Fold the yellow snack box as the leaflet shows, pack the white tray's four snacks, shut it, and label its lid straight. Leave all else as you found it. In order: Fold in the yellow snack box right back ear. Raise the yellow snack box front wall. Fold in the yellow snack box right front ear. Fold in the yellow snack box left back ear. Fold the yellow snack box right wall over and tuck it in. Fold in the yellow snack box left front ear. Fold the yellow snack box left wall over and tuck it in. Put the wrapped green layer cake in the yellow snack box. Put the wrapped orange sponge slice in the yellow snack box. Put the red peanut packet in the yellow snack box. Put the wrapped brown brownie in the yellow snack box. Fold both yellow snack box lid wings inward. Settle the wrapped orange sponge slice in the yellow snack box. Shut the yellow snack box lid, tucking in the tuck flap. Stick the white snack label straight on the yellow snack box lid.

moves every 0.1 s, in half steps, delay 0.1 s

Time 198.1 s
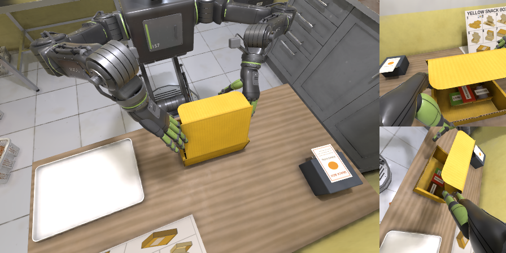C563 R471609300458589481590543497032t556604575i526644594m506657598r482644597l460624585e412580346 L535621333451586482458495591096t515512623i521392623m504394625r487393622l472395602e591601424

R461510491504502495500i496503495m506491509 L537494515i500501501
R458520494507504483500i496502497m506491510 L543492516i499502501
R461528499510504474500i500498505m498500501 L546488519501502498500i499503501
R464532502511506468500i504496508m494504496 L551478519501502496500
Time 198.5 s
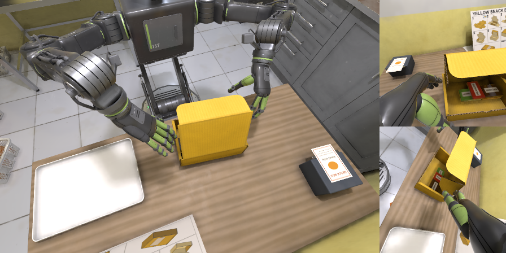C563 R462614299468594486595532496029t556604575i523648588m511648607r482644597l460624585e399585346 L546620337452586482458496591096t515512623i521394624m504394625r487393622l472395602e594602432

R467532505512506466500i504496508m493505495 L545458509503502488500e500476508
R467534505512506466500i503497505 L531426492508504477500
R467536505512508466500i501498503m498502498 L517404478511506468500
R466536503512508466500 L510396472512508464500
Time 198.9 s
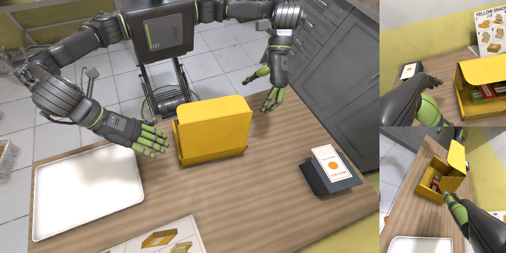C563 R456622300493600495600507493030t556604575i527644596m505653602r482644597l460624585e384596349 L554606336465593488461497592096t515512623i521398625m504394625r487393622l472395602e591593428

R472528504510504474500 L494406469512506464500
R486512504504502487500 L464428465511506470500
L436456461507504477500e433444437
L417484462503502482500e435458444
